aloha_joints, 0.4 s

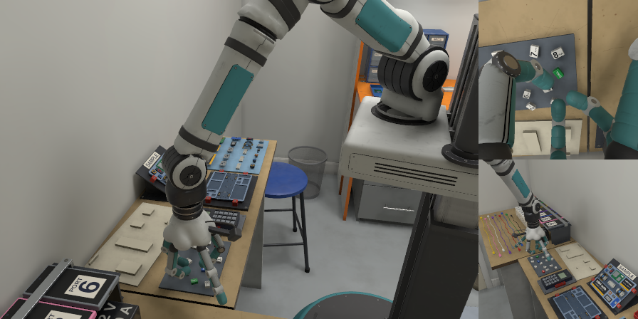R joints -49 49 99 0 33 9, 418 411 48, 0 0 -100, 77 64 0, 22, tips 0 -21 133, 113 -37 129, 10 14 133, -10 15 132, -113 -37 129. Torso joints 749. Base. Camera 86 924 637, 35 -81 -47, -92 -40 0
[-0.852, 0.849, 1.720, 0.002, 0.572, 0.151, 0.14, 0.000, -0.021, 0.133, 0.113, -0.037, 0.129, 0.010, 0.014, 0.133, -0.010, 0.015, 0.132, -0.113, -0.037, 0.129, 0.749, 0.000, 0.000, 0.000]

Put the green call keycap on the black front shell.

[-0.854, 0.858, 1.715, -0.002, 0.569, 0.156, 0.12, 0.000, -0.018, 0.132, 0.112, -0.036, 0.130, 0.009, 0.013, 0.131, -0.010, 0.013, 0.132, -0.112, -0.037, 0.129, 0.749, 0.000, 0.000, 0.000]
